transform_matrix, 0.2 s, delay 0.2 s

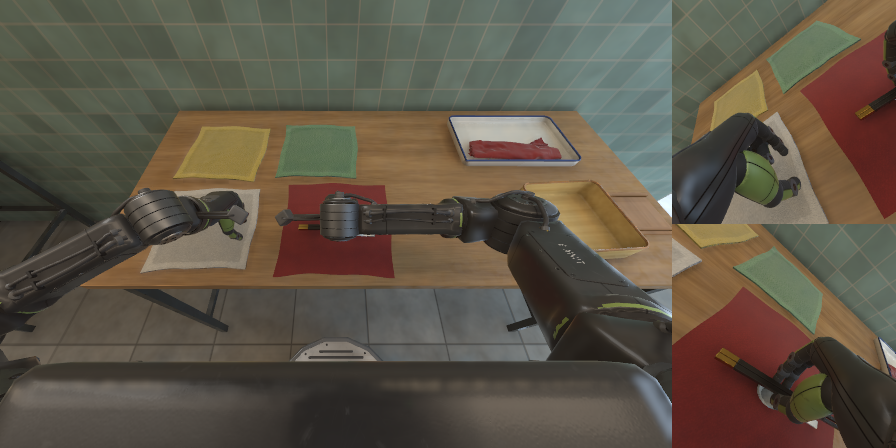R 431 5 48, 2 -1 -100, 100 -2 2, 10, tips 15 34 125, 23 59 126, 6 60 125, -10 43 56, -22 41 51. L 397 223 100, 0 -7 -100, -100 2 0, 18, tips 15 -24 125, 15 -70 126, 7 -44 74, -10 -41 66, -22 -39 60. Base. Head 0 57. Camera 92 2 586, 54 0 -84, 0 -100 0
right matrix: 0.019 1.000 0.018 0.431 1.000 -0.019 -0.013 0.005 -0.012 0.018 -1.000 0.048; gripper: 0.010; thumb: 0.015 0.034 0.125; index: 0.023 0.059 0.126; middle: 0.006 0.060 0.125; ring: -0.010 0.043 0.056; little: -0.022 0.041 0.051
left matrix: -0.017 -1.000 0.003 0.397 -0.997 0.017 -0.074 0.223 0.074 -0.004 -0.997 0.100; gripper: 0.018; thumb: 0.015 -0.024 0.125; index: 0.015 -0.070 0.126; middle: 0.007 -0.044 0.074; ring: -0.010 -0.041 0.066; little: -0.022 -0.039 0.060
base: 0.000 0.000 0.000
head: -0.002 0.999

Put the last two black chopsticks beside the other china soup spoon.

right matrix: 0.027 1.000 0.017 0.431 1.000 -0.027 -0.005 0.005 -0.004 0.017 -1.000 0.038; gripper: 0.000; thumb: 0.017 0.049 0.120; index: 0.022 0.051 0.123; middle: 0.006 0.054 0.123; little: -0.021 0.041 0.051
left ring: -0.010 -0.040 0.065; little: -0.021 -0.039 0.059
